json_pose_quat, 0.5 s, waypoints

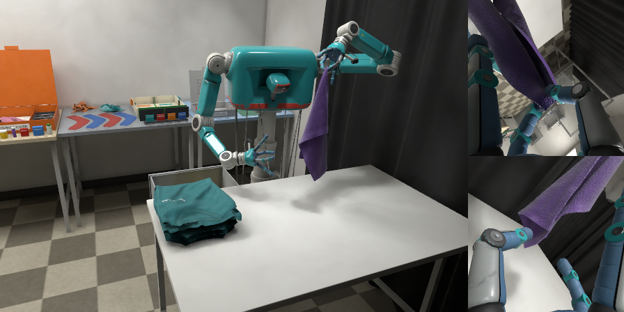R 351 -57 1009, 32 92 22, 95 -32 0, 46, tips 0 -30 123, 95 0 110, 0 30 123, -96 0 109. L 420 119 1409, 48 -57 -67, 82 57 10, 0, tips 0 8 120, 83 0 119, 0 -3 118, -75 0 122. Base. Camera 1773 -472 1615, -91 15 -39, 15 99 3
{"right": {"position": [0.351, -0.057, 1.009], "rotation": [0.454, -0.510, -0.363, -0.634], "gripper": 0.046, "thumb": [0.000, -0.030, 0.123], "index": [0.095, 0.000, 0.110], "middle": [0.000, 0.030, 0.123], "ring": [-0.096, 0.000, 0.109]}, "left": {"position": [0.420, 0.119, 1.409], "rotation": [0.380, 0.442, 0.799, -0.147], "gripper": 0.000, "thumb": [0.000, 0.008, 0.120], "index": [0.083, 0.000, 0.119], "middle": [0.000, -0.003, 0.118], "ring": [-0.075, 0.000, 0.122]}, "base": [0.000, 0.000, 0.000]}

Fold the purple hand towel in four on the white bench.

{"right": {"position": [0.366, -0.027, 1.005], "rotation": [0.468, -0.492, -0.357, -0.641], "index": [0.096, 0.000, 0.109], "middle": [0.000, 0.029, 0.123]}, "left": {"thumb": [0.000, -0.008, 0.108], "index": [0.085, 0.000, 0.117], "middle": [0.000, 0.019, 0.100]}, "base": [-0.001, 0.000, 0.000]}
